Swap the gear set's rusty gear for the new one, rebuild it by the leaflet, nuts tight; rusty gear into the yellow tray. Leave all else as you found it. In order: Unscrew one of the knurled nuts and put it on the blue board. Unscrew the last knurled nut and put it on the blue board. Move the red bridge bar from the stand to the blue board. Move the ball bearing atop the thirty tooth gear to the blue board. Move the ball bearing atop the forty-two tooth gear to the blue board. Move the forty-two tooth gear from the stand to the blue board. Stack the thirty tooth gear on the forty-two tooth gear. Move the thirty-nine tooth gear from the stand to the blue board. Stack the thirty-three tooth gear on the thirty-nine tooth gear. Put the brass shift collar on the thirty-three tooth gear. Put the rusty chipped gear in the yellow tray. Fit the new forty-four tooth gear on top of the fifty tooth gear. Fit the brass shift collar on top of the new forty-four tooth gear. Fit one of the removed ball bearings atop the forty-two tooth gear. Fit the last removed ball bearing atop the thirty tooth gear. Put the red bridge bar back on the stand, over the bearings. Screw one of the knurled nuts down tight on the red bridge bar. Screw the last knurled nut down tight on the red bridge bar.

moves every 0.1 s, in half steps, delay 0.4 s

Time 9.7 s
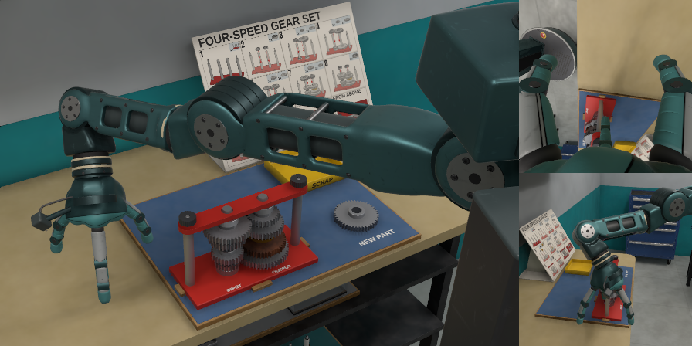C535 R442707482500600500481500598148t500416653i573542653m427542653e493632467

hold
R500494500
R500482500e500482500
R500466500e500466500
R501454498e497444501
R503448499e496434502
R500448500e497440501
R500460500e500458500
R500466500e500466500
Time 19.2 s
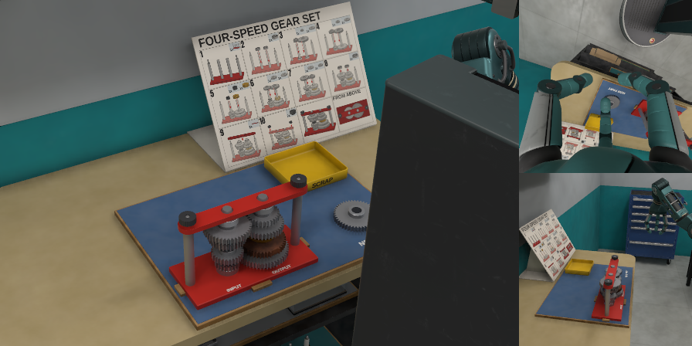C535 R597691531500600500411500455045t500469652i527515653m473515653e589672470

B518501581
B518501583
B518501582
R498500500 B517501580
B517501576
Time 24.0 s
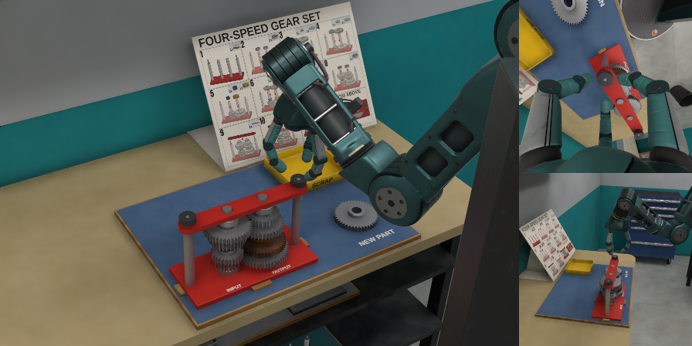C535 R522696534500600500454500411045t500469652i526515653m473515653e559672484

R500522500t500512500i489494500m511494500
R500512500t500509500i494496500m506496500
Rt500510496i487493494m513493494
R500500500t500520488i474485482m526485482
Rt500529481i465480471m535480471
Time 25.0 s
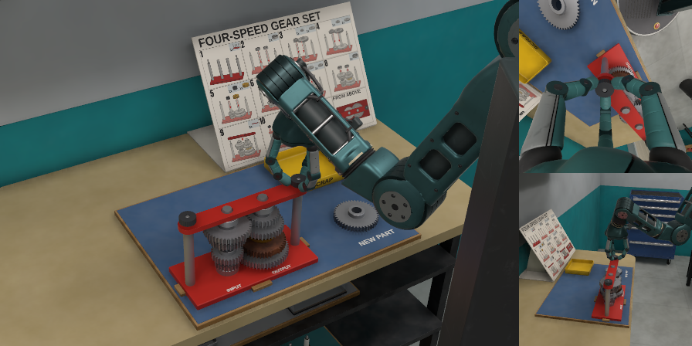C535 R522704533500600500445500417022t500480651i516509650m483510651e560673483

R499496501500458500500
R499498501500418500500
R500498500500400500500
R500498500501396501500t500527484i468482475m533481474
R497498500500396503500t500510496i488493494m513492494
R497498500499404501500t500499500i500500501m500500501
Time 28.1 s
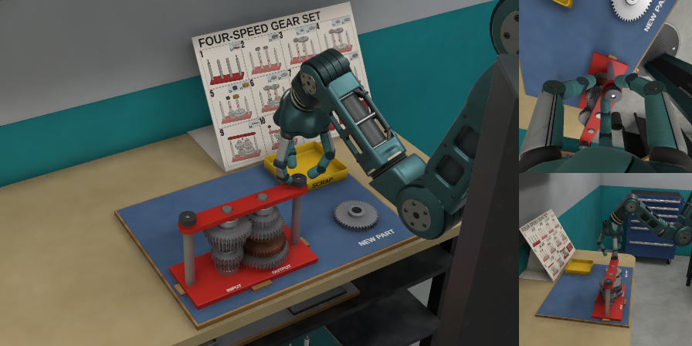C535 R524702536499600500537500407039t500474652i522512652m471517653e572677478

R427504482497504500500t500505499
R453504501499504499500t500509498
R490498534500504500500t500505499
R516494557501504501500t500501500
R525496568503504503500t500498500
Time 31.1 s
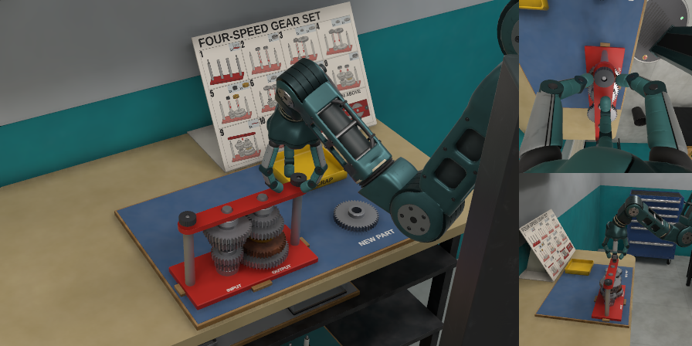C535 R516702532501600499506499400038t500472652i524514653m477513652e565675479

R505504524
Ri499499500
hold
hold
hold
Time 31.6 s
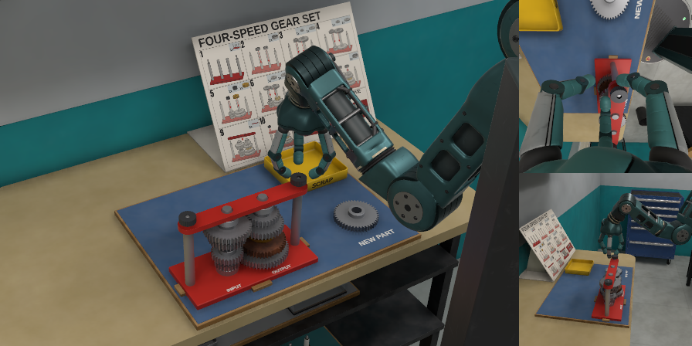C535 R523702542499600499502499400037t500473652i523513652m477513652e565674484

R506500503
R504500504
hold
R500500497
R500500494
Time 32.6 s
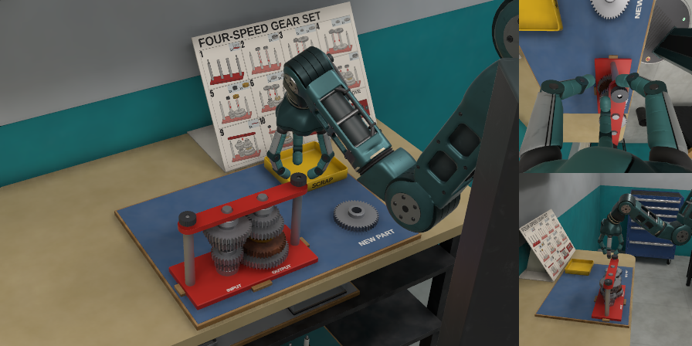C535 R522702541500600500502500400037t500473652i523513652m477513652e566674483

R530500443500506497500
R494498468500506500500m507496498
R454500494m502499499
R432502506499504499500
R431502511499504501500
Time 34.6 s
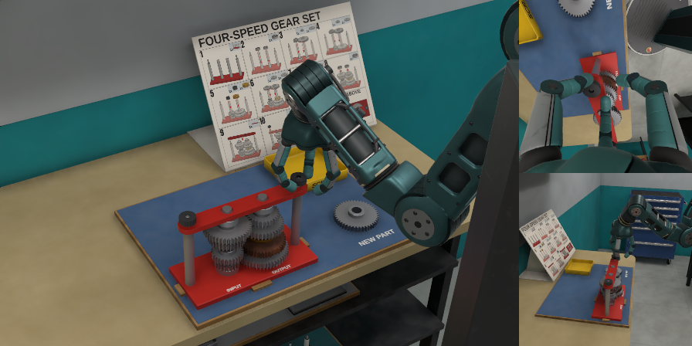C535 R522701530500600500481500402041t500466654i524514652m478513652e564675479

R553498543501506501500t500499500i495497499
R540500507501506501500i494496499
R522502464500506500500i498499500
R514504434m504498499
R511502432498504496500m508495498
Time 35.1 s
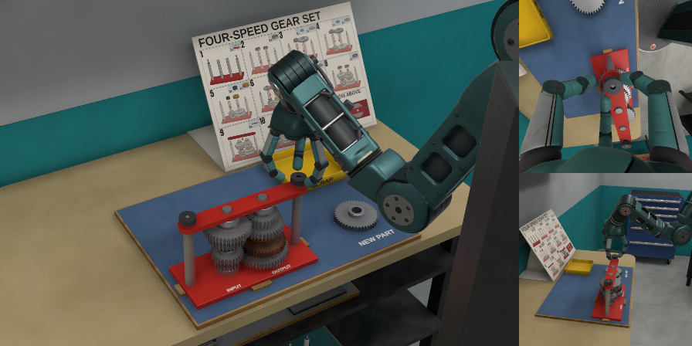C535 R524701539500600500477500403039t500473652i525515653m476514652e564674483

R487498464501506499500m510494498
R458498502500506500500m503498499
R440502524497504500500m500500501
R436502529499502501500t500504499m498501500
R473502530500504500500t500507499
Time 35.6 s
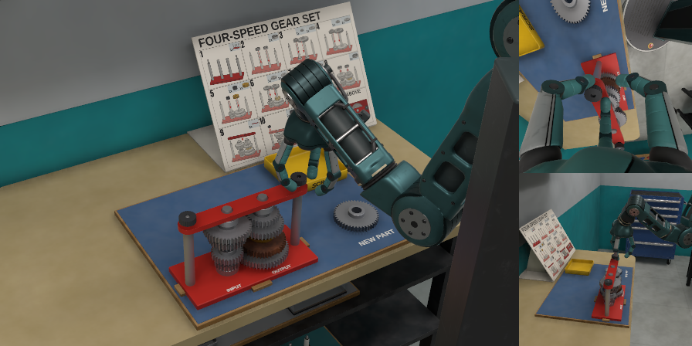C535 R525701528500600501472501404038t500472652i523513653m477513652e567676477

R521498533500506500500
R553496537t500501500
R560498535501504501500t500499500
R540500501501506501500t500499500i494496498
R517502461500506500500i498499499
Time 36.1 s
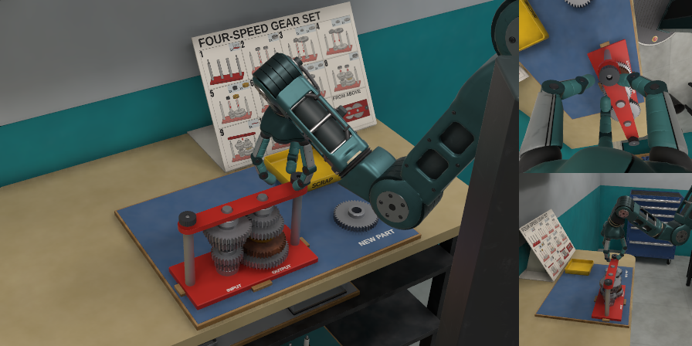C535 R518702535501600499467500406041t500473653i528516654m476514652e560673483

R507504433499504499500
R502504432499504499500m508495499
R483498465500506497500m510494498
R459496506499506499500m504498499
R445500531499504501500m501500500
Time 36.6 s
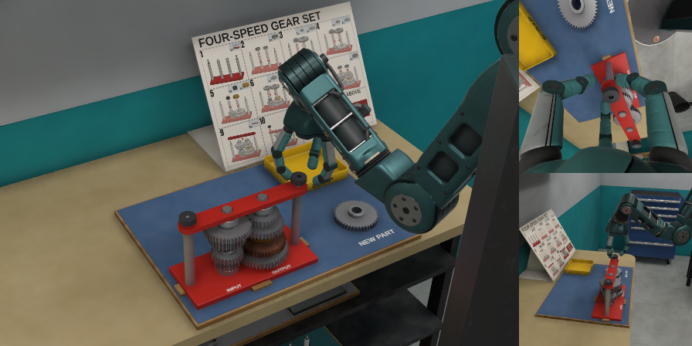C535 R526702533499600500462500407043t500473653i523513652m469518654e566675480

R441502538500502503500m499501500
R478504534500504500500t500507498
R524500530500506500500
R557496530t500501500
R564498528501504501500
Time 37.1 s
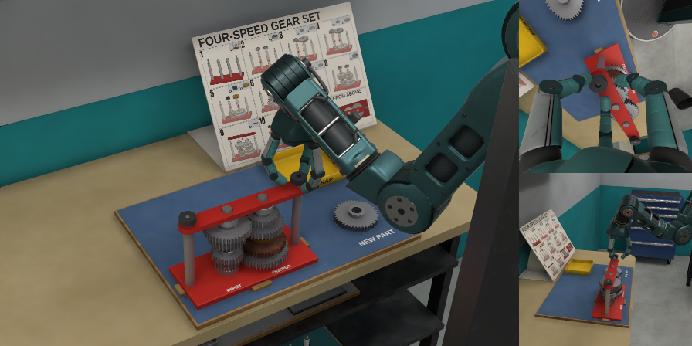C535 R517702534500600500457500410038t500471653i523514652m477513652e558672483

R539500495500506500500t500499500i494497499
R511502458i498499500
R497504432
R492504423497496497500m505497499
R479498457499500499500i501500500m509495498
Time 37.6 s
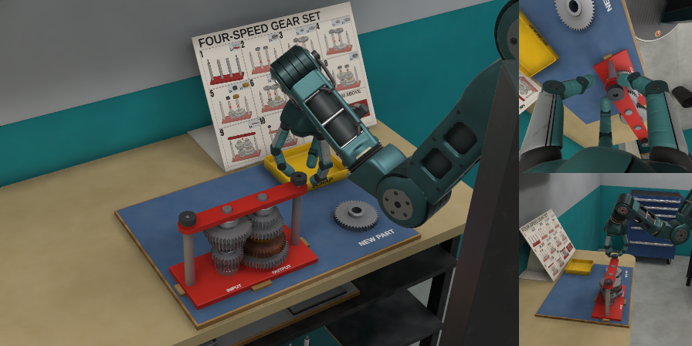C535 R527701538499600501453500412040t500473652i524514652m474515653e563673484

R470496503500508500500
R485502535499510501500m501499500
R495504541499508501500t500504499
R496504526m499501500
Rt500504500i497498500m503498500
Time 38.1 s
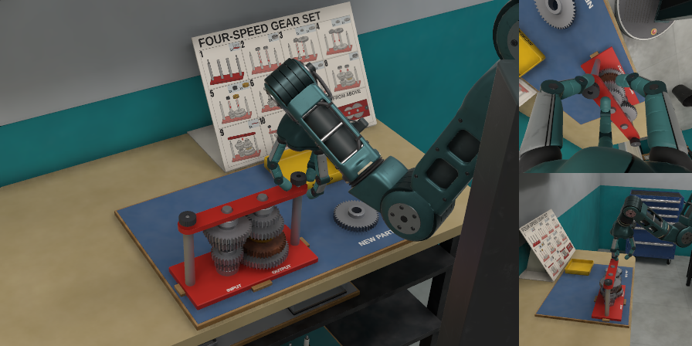C535 R523701528501600500449500414039t500470653i523514652m477513652e562674480

Rt500504500i496498500m504498500
R505496494501498501500t500504500i496498500
R506500500t500504500i496497500m504498500
Rt500506498i492496497m508496497
Rt500514493i482489489m520488488
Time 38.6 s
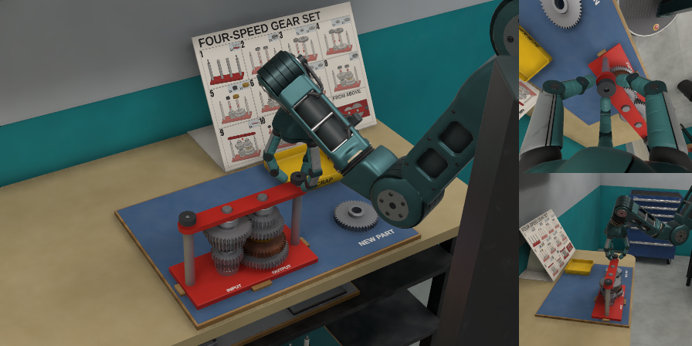C535 R522702533500600499446500416033t500475652i522513653m479512652e560673483

Rt500516491i479488486m524486485
Rt500517491i480489487m524486485
Rt500518490i480488487m525485484
R501498501500488500500t500518491i481489488m525486485
R501498501500450500500t500520490i478488486m528484482
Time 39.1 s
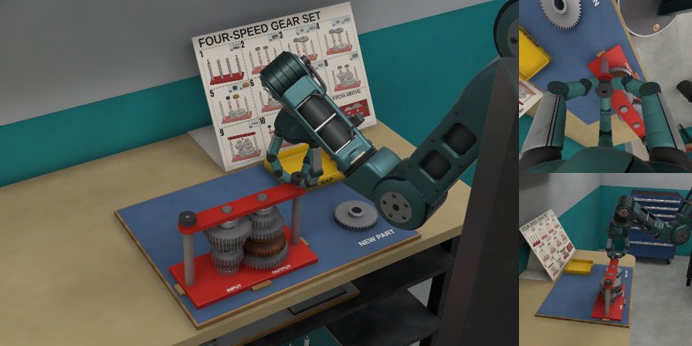C535 R522702533500600500447500415023t500480651i515509650m481511651e561673483

R500498500500414500500t500519490i479488486m526484483
R500498500500400500500t500522488i476486483m530482479
R499500499500398500500t500525485i472484479m533480475
R500500497501396501500t500526485i471483478m534480474
R497498497500408503500i473484480m534480474
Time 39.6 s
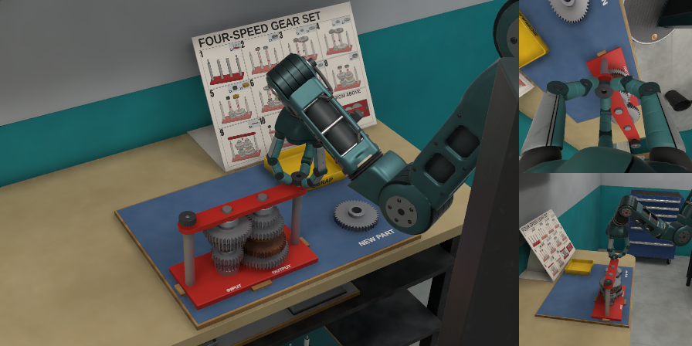C535 R523702534500600500478500402023t500480651i515509650m481511652e565675480

R494494497500446503500i475485481m535479474
R487492496500480503500t500526485i481489485m534479474
Ri483490488m534479475
R485492492t500524487i484491489m533479476
Ri486492490m532478476
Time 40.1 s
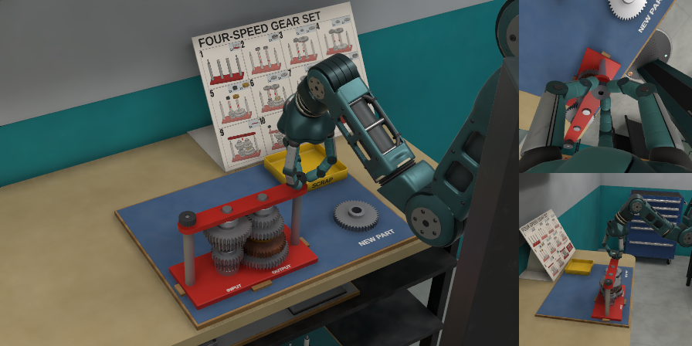C535 R524702534500600500552500415019t500479651i508505647m480512652e573677478

Rm532478476
Ri486492491m532478476
R488492495t499525486m532477475
R487478496499502501500t499525486m532477475
R486468504499508501500t499525486m532476475
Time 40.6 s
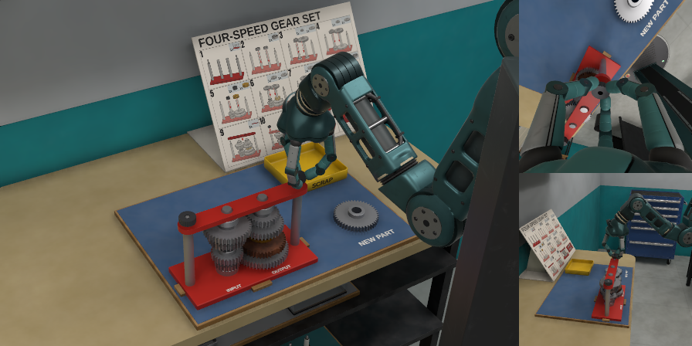C535 R524701534500600501555500416019t500479651i508505647m480512652e573677478

R483476519499516501500t499526485i487493492m532476475
R488496535499524499500t499523488i492496496m528477479
R487518545500530500500t499519490i497499499m524479483
R485540549500532500500t499522488i494497497m527477480
R485564543500530500500t499525486i490495494m531475474
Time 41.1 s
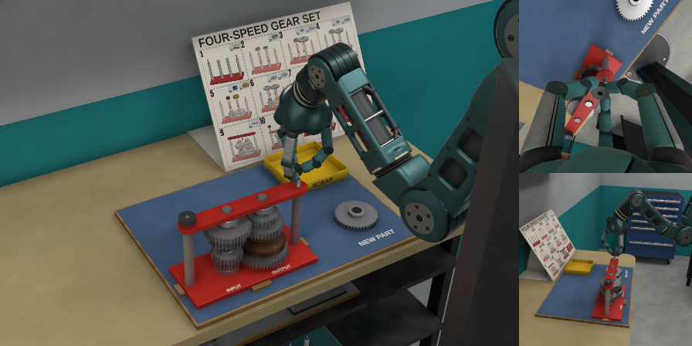C535 R521697535500600500550500413019t500479651i508505647m480512652e569676481

R485580538501526501500t499526484i487493492m534474471
R485588535501524501500t499526484i488494493m532474473
R486590536501524501500t499526485i489494494m531474474
R486594536501524501500t499526485m532473473
R489590533501524501500t499526485i488494494m533473472
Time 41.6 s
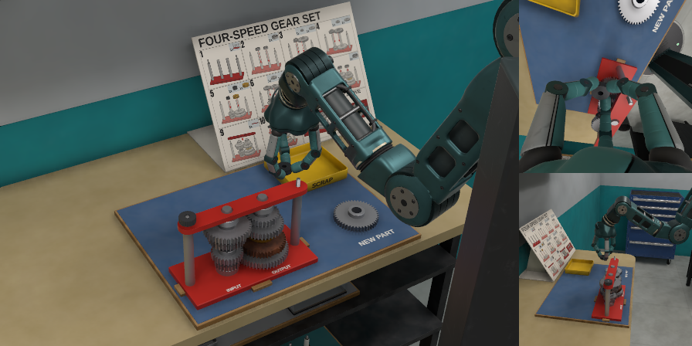C535 R518709547500600499525499403019t500479651i509505647m480512652e565674486

R490580526503520500500t499526485i489495494m533473472
R492568517503512500500t499525485i490495494m532473472
R496548507500506500500t498525486i491496495m532473473
R499528501t499517492i494497497m524483485
R499510499501500501500t500504498i498499499m506495497
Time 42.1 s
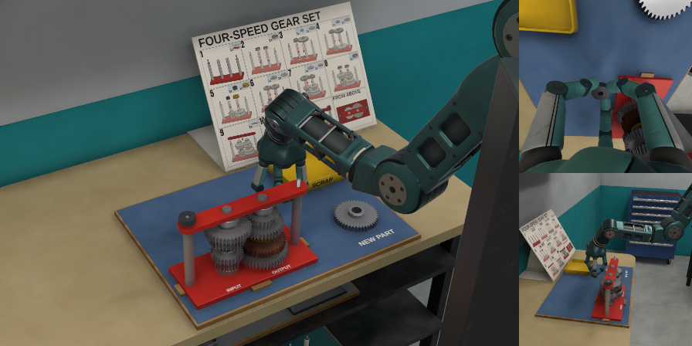C535 R514733556500600500504500400019t500480650i509505648m479512652e560670491

Rt500499500i501500500m499500500
Rt500499500
R500502500t500499500i502501500m499501500
Rt500499500i502501500m499501500
Rt500494500i510506502m496502500
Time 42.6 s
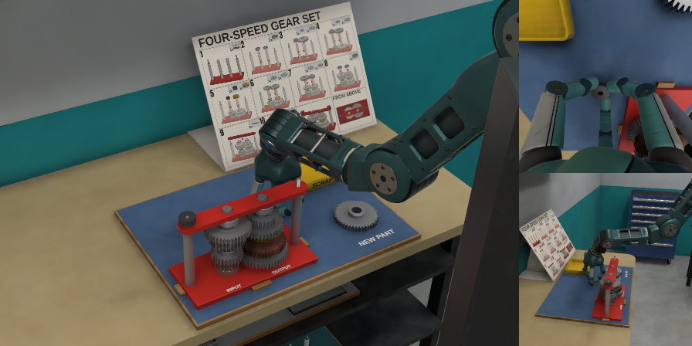C535 R514740557500600500502500400022t500478651i509505648m478513653e558669493

Rt500492501i513507503m495503500
Rt500492501i512507503m497502500
R497500500t500497501i508505502m499500500
R496500502t500500501
Ri503502501
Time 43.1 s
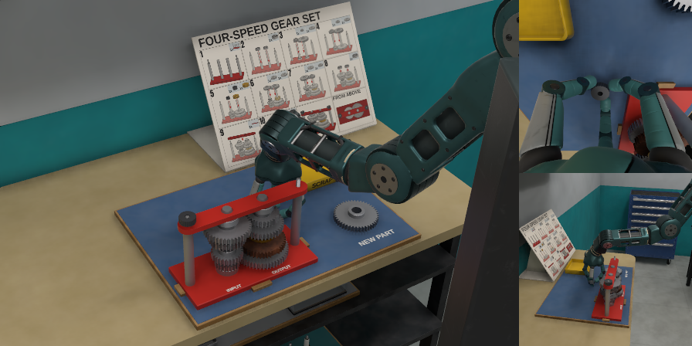C535 R513740557500600500502500400035t500472651i517510650m474515653e559669493

Rt500501500
hold
hold
hold
hold
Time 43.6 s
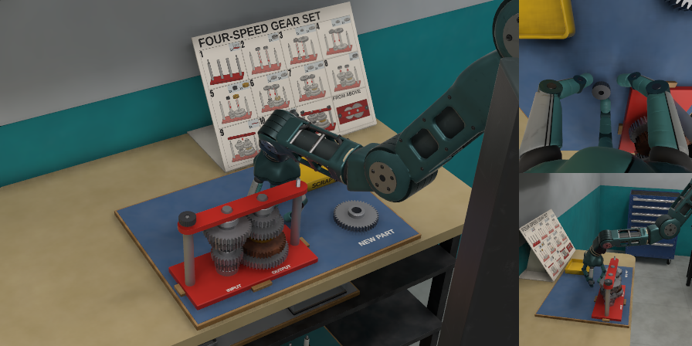C535 R513740557500600500502500400044t500470652i526515652m473515653e558668493

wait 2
R499480499t500499500i501501500m499500500
R497456494
R489430485500502500500
R480412474500504500500
R476406467499506499500
R473406462499506499500
R467410456499506499500
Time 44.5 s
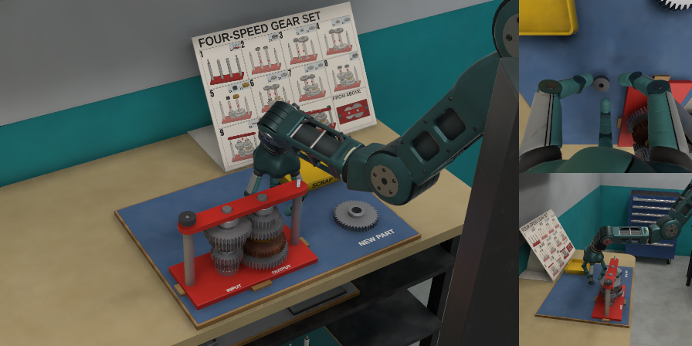C535 R512732556500600500501500400046t500469652i527516652m473516653e559669491

R461418448499508499500
R452432437499510499500
R447448428499512499500
R441466419499514499500
R438478417500514500500
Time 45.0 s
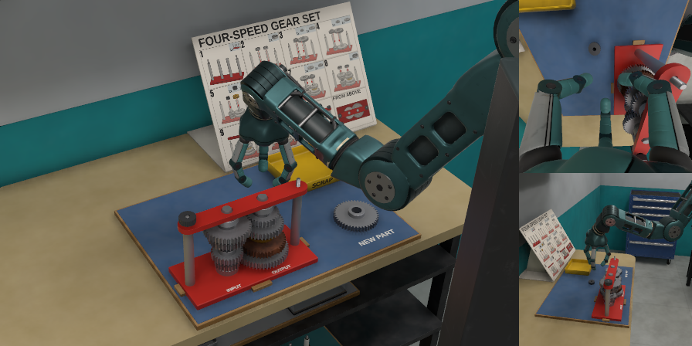C535 R504708545500600500496500400046t500469652i527516652m473516653e554668488

R436486415500514500500
R438488417499514499500
R439486418499512499500
R441486422500512500500
R455490440499510501500
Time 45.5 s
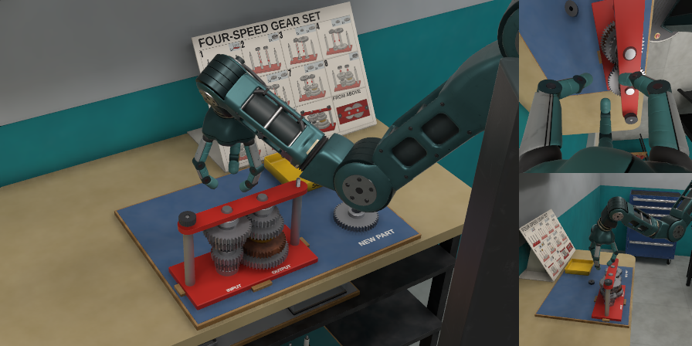C535 R488699524500600501483501401046t500469652i527516652m473516653e542664481

R470494459499506501500
R486496479
R495498493
hold
hold
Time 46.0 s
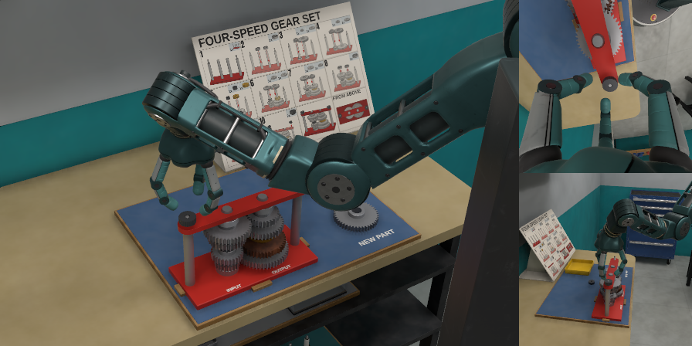C535 R474696505500600501473501404046t500469652i527516652m473516653e532658475

R500518500
R500536500t500503500i498499500m503498500
R500538500t500508500i493496500m508496500
R500526500t500512500i490494500m511494500
R501514501t500510500i490494500m509495500
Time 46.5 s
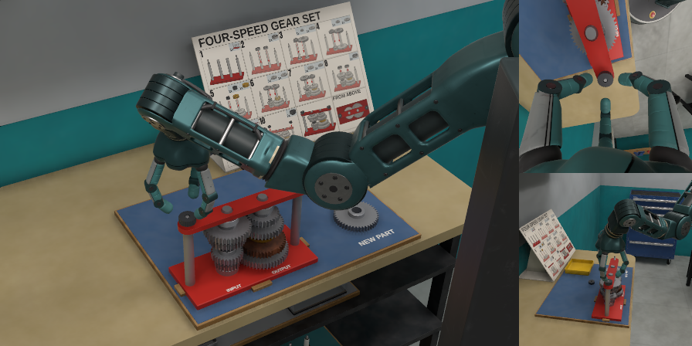C535 R474697505500600500474500404046t500469652i527516652m473516653e531658474

Rt500510496i488493495m513492494
Rt500521488i475485483m526485482
Rt500529481i466480472m535480471
Rt500528483i467481474m533481473
Rt500531480i463479469m536479469
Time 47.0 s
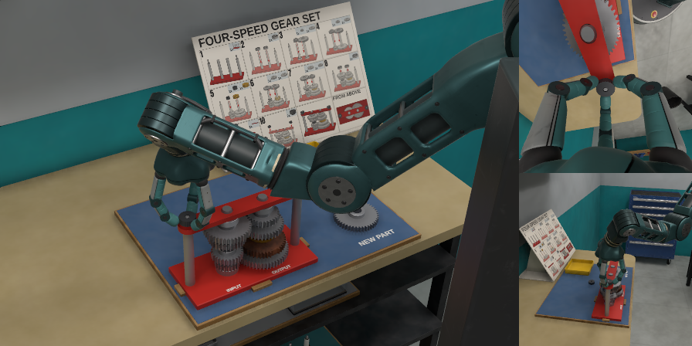C535 R474703505500600500474500404025t500479653i519511653m482510653e533659474

Rt500533478i461477465m538478466
Rt500534477i461477464m539478464
R501498499500492500500
R501498499499454499500
R501498499499414499500
R503498500499396501500
R503498500500392503500t500526484i468481475m531482476
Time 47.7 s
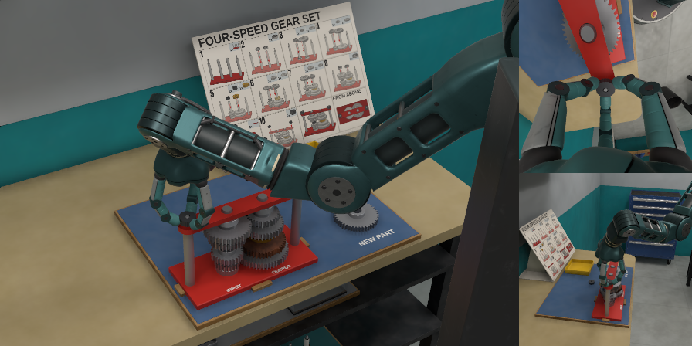C535 R474703505500600500474500403022t500481651i517510651m484509651e533659474

R503498500500390503500t500510496i488493494m512493494
R503498500501398501500t500499500i500500501m500500501
R501498501500436503500t500499500i501501500m499500500
R499500501t500499500i501501500m499501500
R486498495499504499500t500499499i501501499m499501499
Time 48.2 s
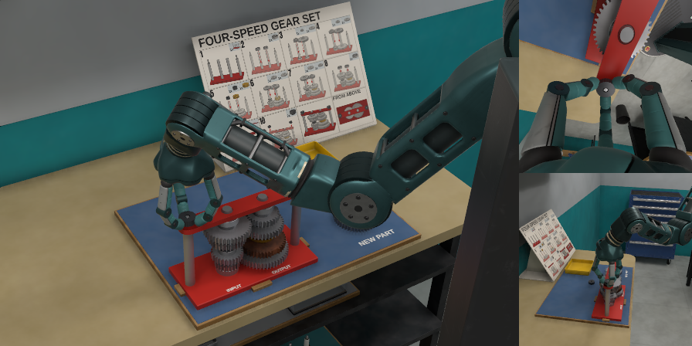C535 R474703505501600500553500415022t500480651i517510651m484509651e545667474

R473496494500514500500t500497499i502501499m498501499
R471496517499516501500t500498500
R478498539499514501500
R506498529500502500500i493496497
R540500504500494500500i497498499m498501500
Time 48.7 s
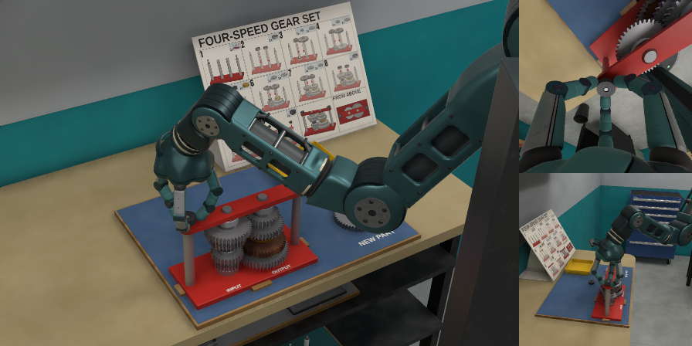C535 R473703504501600500579500439030t500478651i524514653m482511651e545667475

R563500487500498500500t500499501i500500501m498501501
R573502485501506499500t500499500
R536500476501506499500t500499500m506496499
R485500462t500499500m503498499
R455502454t500499500i501500500
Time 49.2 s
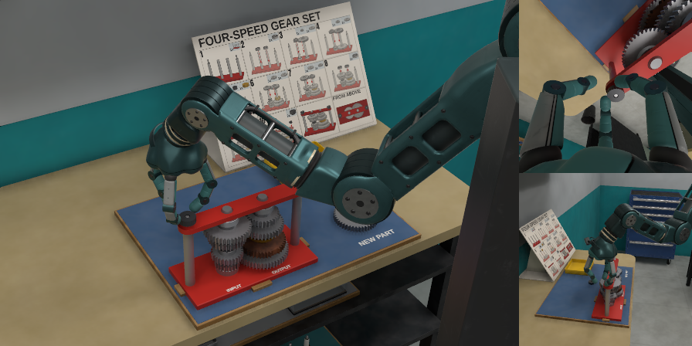C535 R473702508499600499576500435036t500476651i521512651m474515653e547669476

R442504448497502500500m499500500
R456504480499504499500t500508498
R476496527500504500500t500504499
R487494559500506503500t500501500
R491496573502506504500i495497499
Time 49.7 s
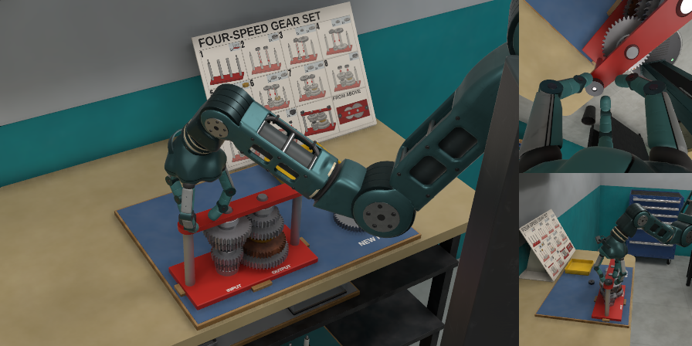C535 R475702502500600500573500432039t500468653i523513652m478513652e546668472

R509500546499504501500t500499500i491495497
R537504507499504499500i495497498
R557502482501506499500t500499500i499499500
R567502471503506497500
R534498469503506500500m507496499
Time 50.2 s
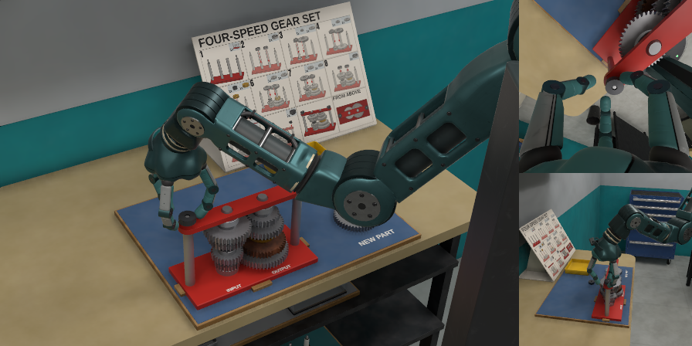C535 R470702509500600500570500428037t500474652i525515653m477513652e542665477

R484498467500506500500i501500500
R452502464499504499500m501500500
R438504458497504500500t500505499
R455504487499504499500t500508498
R480498528500504500500t500504499
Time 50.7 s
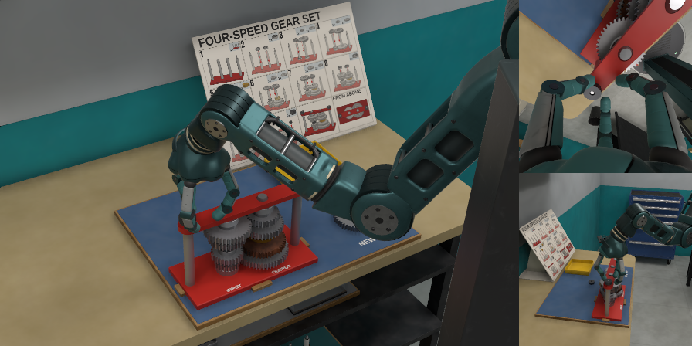C535 R480702504500600501565501424039t500470653i523513652m477513652e548670473

R496494558501506501500t500501500
R499496572500506503500t500499501i495497499
R515500546500504503500i492495498
R537504504500504500500t500499500
R554502473501506499500i499499500
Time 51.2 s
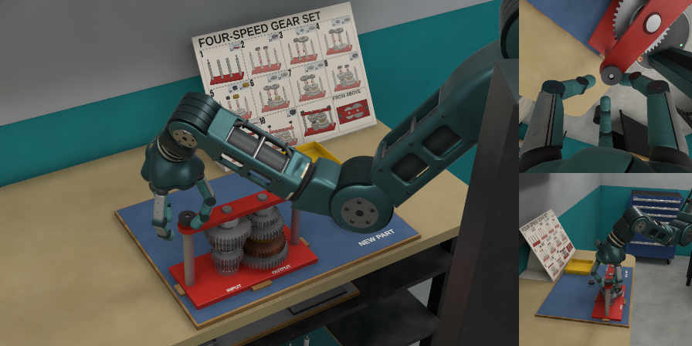C535 R470703502501600500562499421041t500474652i530517654m477513652e541665475

R563502463501506496500
R529500465501506499500m507496498
R480498468500506500500
R447502469499504499500m501500500
R433502467497504500500i501500500
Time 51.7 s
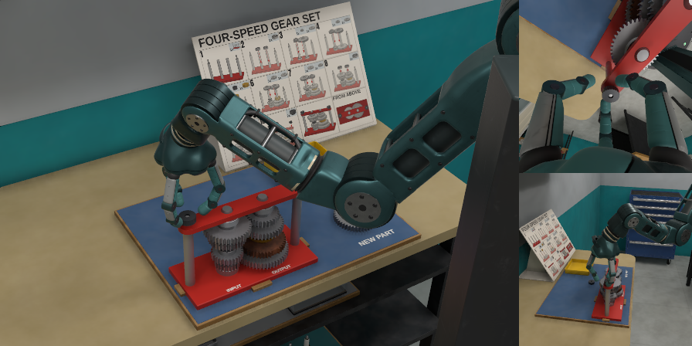C535 R477702507500600500557500418041t500473652i523513652m472516654e548669474

R454502491500504500500t500507498
R483498531503504500500t500504499
R503496559501504501500t500501500
R509496573500506503500
R522500544499506501500i492495498
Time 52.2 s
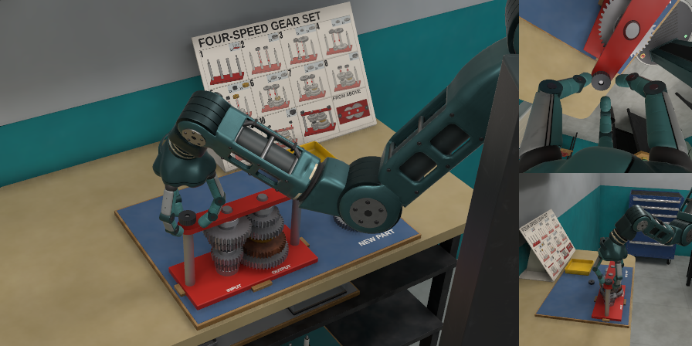C535 R470703500500600499552499415038t500472653i523513652m477513652e541665472

R537504498499506499500t500499500
R549504466501506499500i499499500
R557504455501504499500
R525500461501504499500m507496498
R476496473500506500500
